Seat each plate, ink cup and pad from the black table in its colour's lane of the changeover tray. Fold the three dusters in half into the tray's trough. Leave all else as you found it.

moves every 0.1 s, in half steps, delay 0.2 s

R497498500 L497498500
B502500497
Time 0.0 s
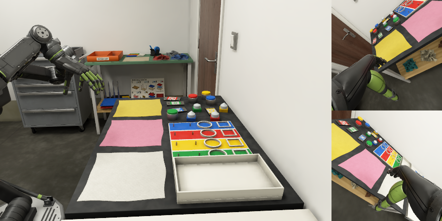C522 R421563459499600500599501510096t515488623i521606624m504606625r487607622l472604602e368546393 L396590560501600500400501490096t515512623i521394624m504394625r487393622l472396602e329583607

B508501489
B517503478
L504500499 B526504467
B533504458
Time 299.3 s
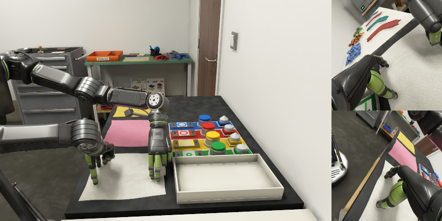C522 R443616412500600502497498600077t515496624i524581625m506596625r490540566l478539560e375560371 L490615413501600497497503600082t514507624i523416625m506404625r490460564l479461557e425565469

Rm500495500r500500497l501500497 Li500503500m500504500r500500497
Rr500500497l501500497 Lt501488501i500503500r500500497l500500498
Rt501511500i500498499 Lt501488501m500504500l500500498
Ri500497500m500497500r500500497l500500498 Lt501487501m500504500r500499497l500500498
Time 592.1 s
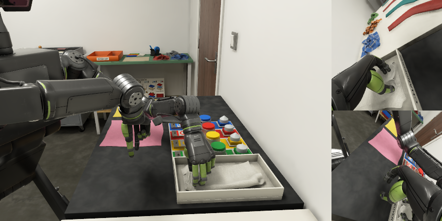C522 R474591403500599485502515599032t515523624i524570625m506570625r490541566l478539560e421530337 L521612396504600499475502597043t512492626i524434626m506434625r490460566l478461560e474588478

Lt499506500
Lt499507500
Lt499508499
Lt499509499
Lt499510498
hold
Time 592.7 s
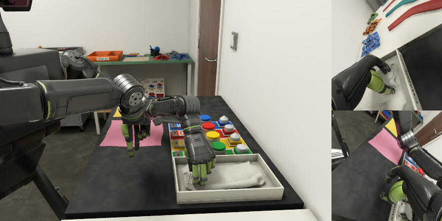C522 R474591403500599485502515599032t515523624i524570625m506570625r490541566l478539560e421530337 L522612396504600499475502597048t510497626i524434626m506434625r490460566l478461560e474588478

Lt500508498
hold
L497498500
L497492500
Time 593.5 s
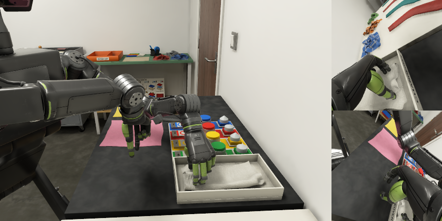C522 R474591403500599485502515599032t515523624i524570625m506570625r490541566l478539560e421530337 L522609396504600499475502597059t510507623i524433626m506434625r490460566l478461560e475587478

hold
hold
hold
L495498503t505488501i500494500m500493500
L493498507500502500500t505486501
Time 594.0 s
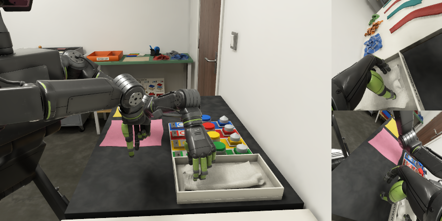C522 R474591403500599485502515599032t515523624i524570625m506570625r490541566l478539560e421529337 L522606396504600499475502597059t510507623i524433626m506434625r490460566l478461560e476586478

L491498511
L489500513500502500500t502489500
L489500515501504502500t501489500
L490500514t500488500
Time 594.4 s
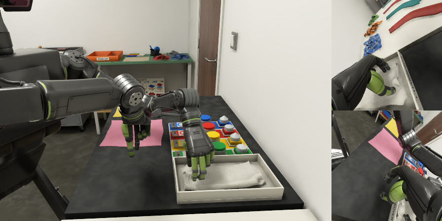C522 R474591403500599485502515599032t515523624i524570625m506570625r490541566l478539560e421529337 L520607398504600499476502597051t515493625i524427626m506427625r490460566l478461560e475586480

L493500510502502499500t500497499i499502499m500502499r500500499l500500499
L492500506t500495499i499504499m500504499r500500497l500500498
Lt500498500i500500499m500501500r499500500l501500500
Lt500493500i500501500m500501500r500500499l501500499
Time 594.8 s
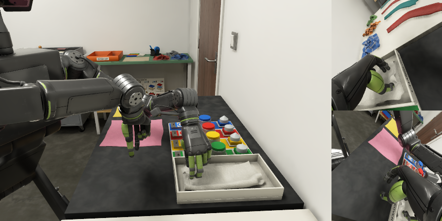C522 R474591403500599485502515599032t515523624i524570625m506570625r490541566l478539560e421529337 L519607401504600499478501598041t515483624i524428625m506428625r490460566l478461560e475587482

Lt500498501i500497501m500497501r500500502l500500501
Lt500499500r500500501
L497496500i500498500l500500501
hold
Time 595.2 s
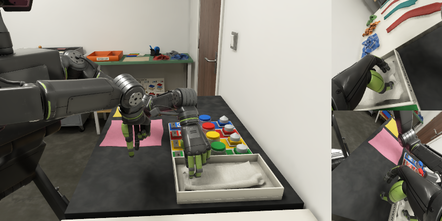C522 R474591403500599485502515599032t515523624i524570625m506570625r490541566l478539560e421530337 L519607401504600500478501598037t515479624i523427626m506427625r490460566l478461559e474587483

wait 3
L497502500
L497506500
L497508500500502500500
L497508500
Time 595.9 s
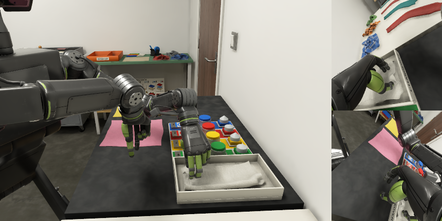C522 R474591403500599485502515599032t515523624i524570625m506570625r490541566l478539560e421529337 L519608401504600500478501598038t515479624i523427625m506427625r490460566l479461560e474587483

L497508500
L497508500
L497508500
L497508500
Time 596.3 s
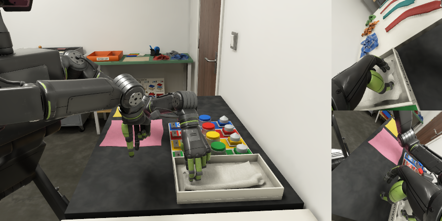C522 R474591403500599485502515599032t515523624i524570625m506570625r490541566l478539560e421530337 L519610401504600500479501598038t515479624i523427625m506427625r490460566l479461560e474588483

L497508500
L497506500
L497498500
hold
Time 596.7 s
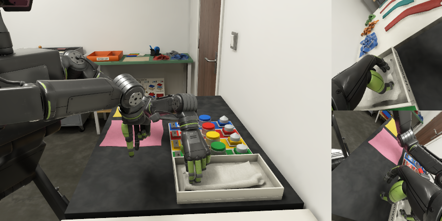C522 R474591403500599485502515599032t515523624i524570625m506570625r490541566l478539560e421529337 L519612401504600499479502598038t515480624i523427625m506427625r490460566l479461560e473588483

L497498500
Li501500500
hold
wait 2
L498500501
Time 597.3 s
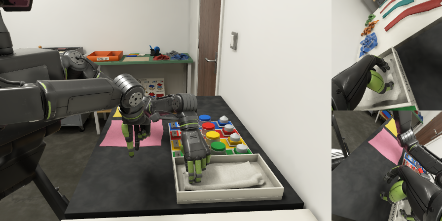C522 R474591403500599485502515599032t515523624i524570625m506570625r490541566l478539560e421530337 L519612401504600499479502598038t515480624i524427625m506427625r490460566l479461560e473588483

Li500499501
L497502500
hold
L497504500501500502500i499499500
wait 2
L498504501500500500500
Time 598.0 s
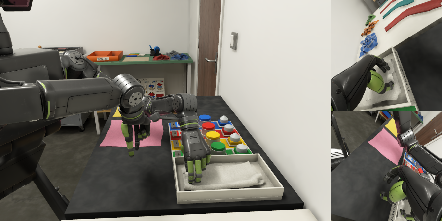C522 R474591403500599485502515599032t515523624i524570625m506570625r490541566l478539560e421530337 L519612401503600499479502598038t515480624i524427626m506427625r490460566l479461560e473588483

L498502501497500500500
L497502502496500498500i500499500
hold
L497504500
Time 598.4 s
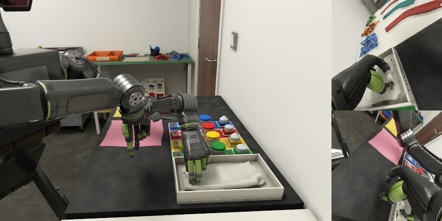C522 R474591403500599485502515599032t515523624i524570625m506570625r490541566l478539560e421530337 L519612401504600497479504598038t515479624i523427626m506427625r490460566l479461560e473589484

Lt500501501
hold
Li501500500
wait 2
Lt499508500
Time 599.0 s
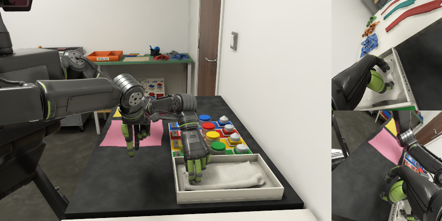C522 R474591403500599485502515599032t515523624i524570625m506570625r490541566l478539560e421530337 L519612401504600497479504598038t515479625i524427625m506427625r490460566l479461560e473589484

Lt498511500
hold
Lt499511500
Lt499509500
Lt500508500
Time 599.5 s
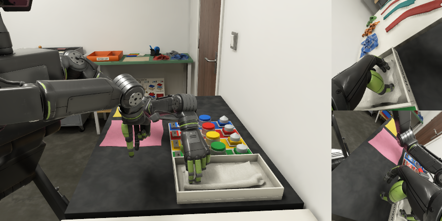C522 R474591403500599485502515599032t515523624i524570625m506570625r490541566l478539560e421530337 L519612401504600497479504598045t513487625i524427625m506427625r490460566l479461560e473589484

Lt500507500
Lt500506500
Lt500506500
hold
Lt500505500
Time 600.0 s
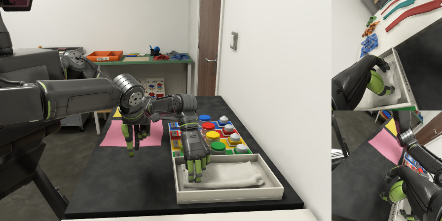C522 R474591403500599485502515599032t515523624i524570625m506570625r490541566l478539560e421530337 L519612401504600497479504598052t512494625i524427625m506427625r490460566l479461560e473589484

Lt500505500
L497498500t500505500
L497494500t500505500
L497492502t500505500
L497486502
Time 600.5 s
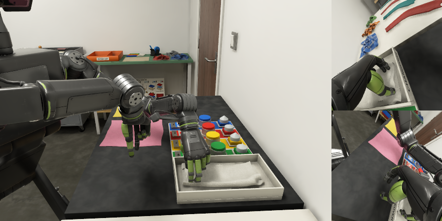C522 R474591403500599485502515599032t515523624i524570625m506570625r490541566l478539560e421530337 L519611401504600497479504598057t512498625i524427625m506427625r490460566l479461560e473589484

L496482501
Li499500500
hold
hold
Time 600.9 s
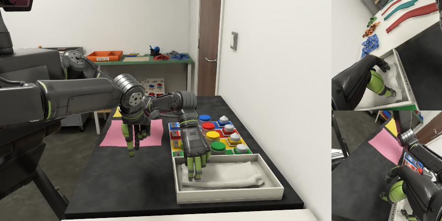C522 R474591403500599485502515599032t515523624i524570625m506570625r490541566l478539560e421529337 L518609401504600497479504598060t511502625i524427625m506427625r490460566l479461560e473588484

hold
L494494495497504500500
L489492491494506499500
L486490488492508499500
L484490484489510498500
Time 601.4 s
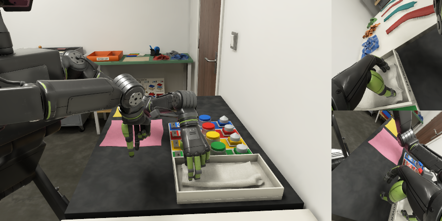C522 R474591403500599485502515599032t515523624i524570625m506570625r490541566l478539560e421529337 L518609400504600495481506598060t511502625i523427625m506427625r490460566l479461560e473588484

L483488483487512499500
L481488484487514499500
L484490484486514498500
L485494486487512499500
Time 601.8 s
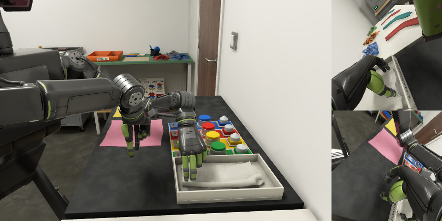C522 R474591403500599485502515599032t515523624i524570625m506570625r490541566l478539560e421530337 L515607397505599487489514598060t511502625i523427625m506427625r490460566l479461560e472590484

L487504492493506500500
L492512499
L496512501
L497508500
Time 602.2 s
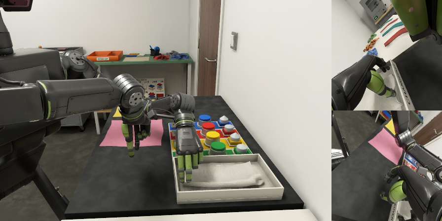C522 R474591403500599485502515599032t515523624i524570625m506570625r490541566l478539560e421530337 L513607394504598479496521598060t511502625i523427625m506427625r490460566l479461560e470592484

L497504500
hold
hold
hold
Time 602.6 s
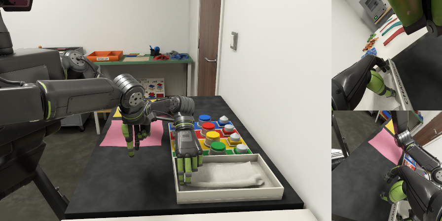C522 R474591403500599485502515599032t515523624i524570625m506570625r490541566l478539560e421530337 L513609394504598479496521598060t511502625i523427625m506427625r490460566l479461560e470592484

L497498502
L497500507502502499500
L497500510
L498500511503500500500
L498500511504500499500
L500500510
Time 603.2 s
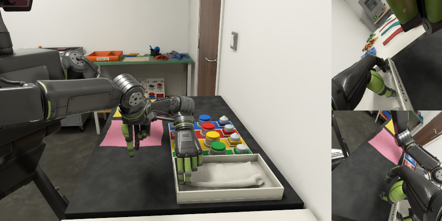C522 R474591403500599485502515599032t515523624i524570625m506570625r490541566l478539560e421530337 L512609396504598480497520598060t511502625i523427625m506427625r490460566l479461560e470592486

L500500510503500500500
L498500511503500500500
L498500511504500499500
L500500510504500499500
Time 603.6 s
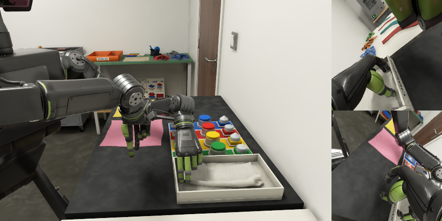C522 R474591403500599485502515599032t515523624i524570625m506570625r490541566l478539560e421530337 L513610399504598483496517598060t511501625i523427625m506427625r490460566l479461560e470591487

L500498510
L500498510503500500500
L497498507
hold
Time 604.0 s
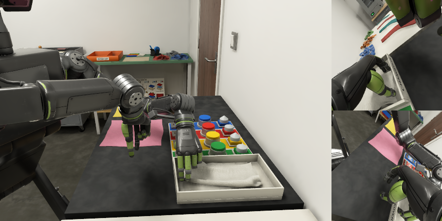C522 R474591403500599485502515599032t515523624i524570625m506570625r490541566l478539560e421530337 L513610401504599485496515599060t511501625i523427625m506427625r490460566l479461560e470591488

L497498500
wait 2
L497498492
L495498486497500500500
L496498483
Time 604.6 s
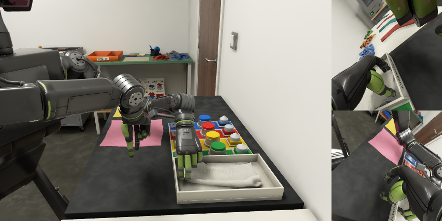C522 R474591403500599485502515599032t515523624i524570625m506570625r490541566l478539560e421530337 L513610402504599486496514599060t511501625i523427625m506427625r490460566l479461560e470591488

L497500485497500500500
L497498500500500500500
hold
hold
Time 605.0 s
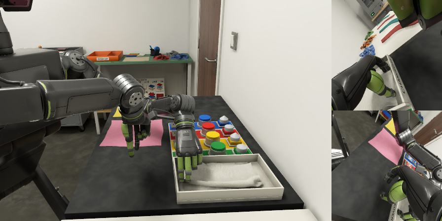C522 R474591403500599485502515599032t515523624i524570625m506570625r490541566l478539560e421530337 L513610399504599485496516599061t511503624i523427625m506427625r490460566l479461560e470591487

hold
hold
Lt504502500i500496500m500497500
L498498497t504491500i500489500m500489500
L499498491
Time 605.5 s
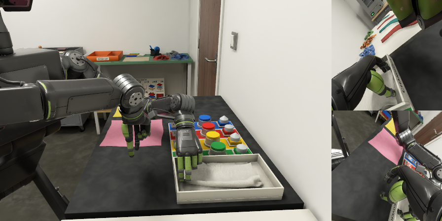C522 R474591403500599485502515599032t515523624i524570625m506570625r490541566l478539560e421530337 L513610399504599485496515599061t512502625i523426625m506426626r490460566l479461560e470591487

L498498487t502491500
L498498484t500503500i500504500m500505500
L498498484t500500501i500509500m500510499r500500498l500500498
L498498487t500498500i500501500m500501500r500499500l501500500
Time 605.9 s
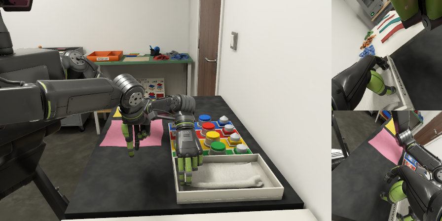C522 R474591403500599485502515599032t515523624i524570625m506570625r490541566l478539560e421530337 L513610398504599485496515599062t515493625i523416625m506416626r490460566l479461560e471591485

L498498487t500491500i500499500m500498500r500500499l500500499
L498498487t501487499i500499500m500498500r500500497l501500497
L498498487i500502500m500502499r500500497l501500497
L498498487t500493499i500504500m500504499r500500497
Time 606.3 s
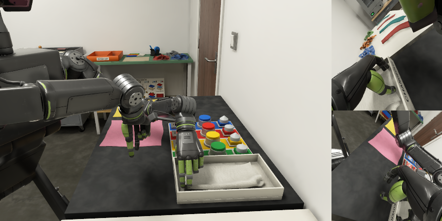C522 R474591403500599485502515599032t515523624i524570625m506570625r490541566l478539560e421530337 L513610394504599485496515599054t515489625i523420625m506420625r490460565l479461558e471591482

L497496490i500505500m500505500r500500497l500500498
hold
Lr500499498l500499499
L497498500i500502500m500502500r500499500
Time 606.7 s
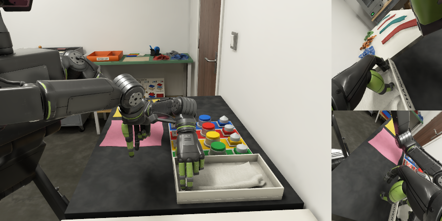C522 R474591403500599485502515599032t515523624i524570625m506570625r490541566l478539560e421530337 L513610392504599485496515599042t515482624i523425626m506425625r490460561l479461555e472591481

Lr500499502l500500501
R499498498 L497488500m500502500l500500502
R502498499 L497474500i500501500r500500502
R504498499 L497460500r500500502l500500502
R506498501 L497450500t500509500i500489500m500488500r500500502
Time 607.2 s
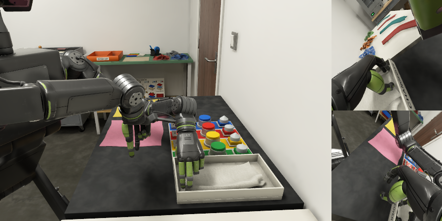C522 R474591403500599485502515599032t515523624i524570625m506570625r490541566l478539560e422530337 L513608392504599485496515599040t515482624i523427625m506428625r490459562l478460556e472590480

R508498501 L505446504r500500502l500500502
R508498501 L515452507r500500502
R510498500 L529462514501502502500
R509498499 L541472520500504503500r500501501l501500501
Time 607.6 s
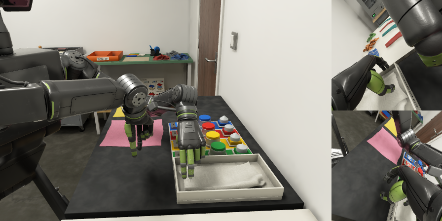C522 R476591403500599485502515599032t515523624i524570625m506570625r490541566l478539560e423530339 L515598393504599485496515599058t515490624i523417626m506416625r490459565l478460558e476585479

R509498499 L549480524500504503500
R510498500 L550482526500504503500l500501501
R508498501 L549482524498504501500
R506498501 L544484520500504500500
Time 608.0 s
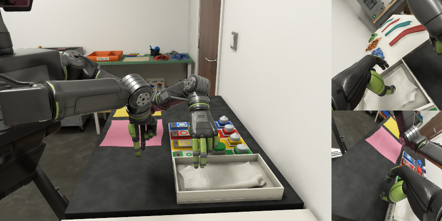C522 R479591404500599485502515599032t515523624i524570625m506570625r490541566l478539560e424531341 L525593398501599485499515599060t515491624i523416625m506416625r490460566l479461559e479580478

R504498499 L534486517501504502500
R503496498 L524490513
L513494508
R497498500500500500500
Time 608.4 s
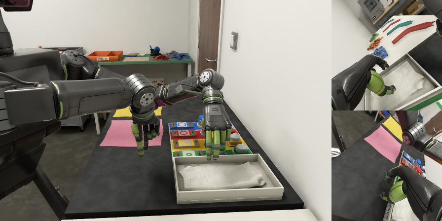C522 R481591404500599485502515599032t515523624i524570625m506570625r490541566l478539560e425531342 L534591402499599484502516599060t515491624i523416625m506416625r490460566l478461560e482574476

hold
hold
R497498500 B499500500
B494503500
B486508501
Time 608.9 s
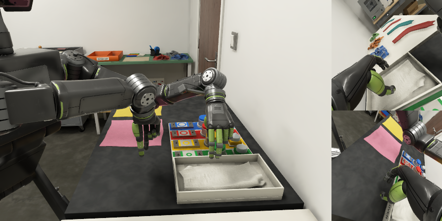C522 R481591404500599485502515599032t515523624i524570625m506570625r490541566l478539560e425531342 L534590403500599484501516599060t515491624i523416625m506416625r490460566l478461560e482574476

B476513501
B467518501
B458523501
B451526502
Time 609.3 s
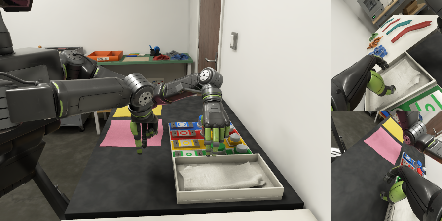C522 R477592411500599485501515599032t515523624i524570625m506570625r490541566l478539560e419531352 L530591410500599485501515599060t515491624i523416625m506416625r490460566l478461560e476574486

B446529502
B444531502
B443531502
B441532502
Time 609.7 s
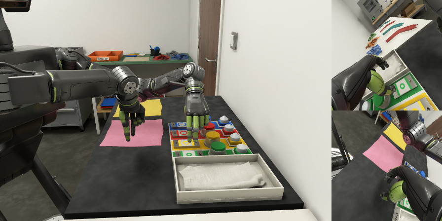C522 R464591433500599485501515599032t515523624i524570625m506570625r490541566l478539560e406531374 L517590433500599484501516599060t515491624i523416625m506416625r490460566l478461560e463574508

B442531501
B447529501
B452526502
B458523502
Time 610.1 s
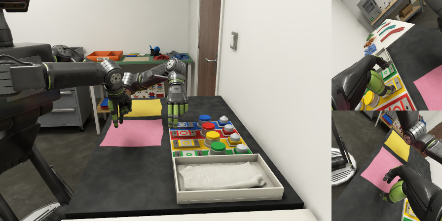C522 R449591458500599484500516599032t515523624i524570625m506570625r490541566l478539560e392531398 L502590458500599484500516599060t515491624i523416625m506416625r490460566l478461560e448574533

B465519501
L499498496 B473514501
B483509501
hold
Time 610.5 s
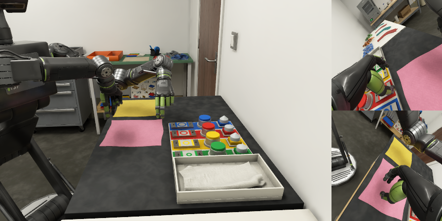C522 R439591475500599484500516599032t515523624i524570625m506570625r490541566l478539560e383532414 L492590475500599484500516599060t515491624i523416625m506416625r490460566l478461560e438574548

hold
hold
hold
hold
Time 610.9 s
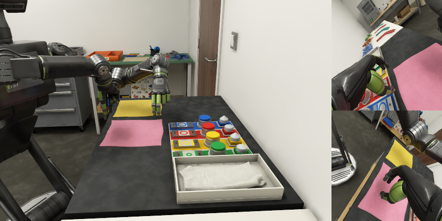C522 R437591478500599485500515599032t515523624i524570625m506570625r490541566l478539560e382532415 L491590478500599484500516599060t515491624i523416625m506416625r490460566l478461560e437574549

hold
hold
hold
hold
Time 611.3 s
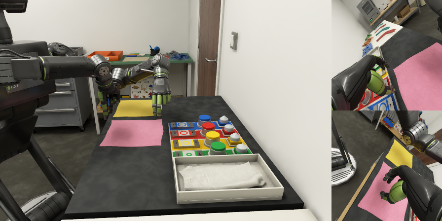C522 R437591478500599484500516599032t515523624i524570625m506570625r490541566l478539560e382531416 L490590478500599484500516599060t515491624i523416625m506416625r490460566l478461560e437574550

hold
R497508502t500495500i500505500m500505500 L497508502t500504500i500495500m500496500
R495518506t500483500i500517500m500517500 L496518505t500510500i500490500m500490500
R494528509t500477500i500523500m500523500 L496528508
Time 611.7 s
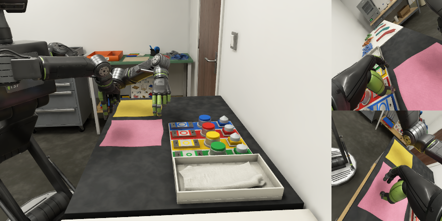C522 R437592478500599485500515599032t515523624i524570625m506571625r490541566l478539560e382532416 L491591478500599484500516599060t515491624i523416625m506416625r490460566l478461560e437574550

R497536510500502500500 L499534508500502500500
R497540510 L499538508i500498500
R495540511e503534505 L496540508
R494538509e506544505 L496538508
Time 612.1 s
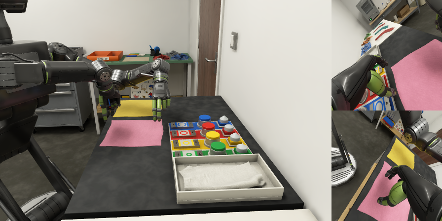C522 R437599480500599484501516599077t515501624i524593625m506593625r490541566l478539560e383536417 L491598480500599484500516599079t515500624i523407626m506406625r490460566l478461560e435577551

R496532508e503544505 L497532507e496508501
R497524507e502534506 L497524507e496508501
R496518505500502500500e501526504 L496518505500502500500
R497508502e500518503 L497506502
